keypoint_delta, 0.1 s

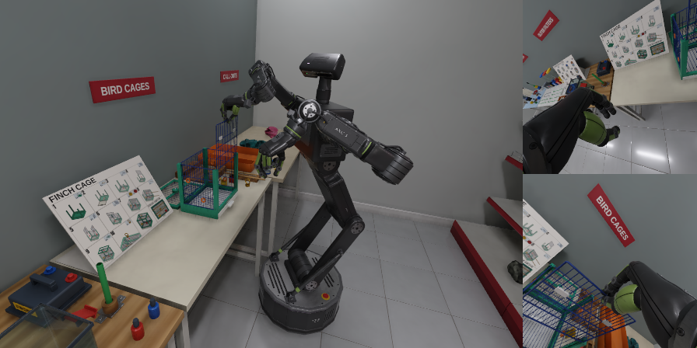R -138 251 1126, -31 88 35, -88 -41 25, 0, tips 15 37 125, 23 50 126, 6 51 124, -10 42 58, -22 41 52. L 44 336 767, 1 100 0, 97 -1 23, 23, tips 15 -28 124, 23 -65 126, 6 -66 125, -10 -40 66, -21 -38 59. Base. Camera 691, 2 41 91, 100 -5 0

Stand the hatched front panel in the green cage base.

R499503500t501510497i500501500m499497498r500500500l500500500 L500500500500500500500500500t500500500m500499500r500500500l500500500
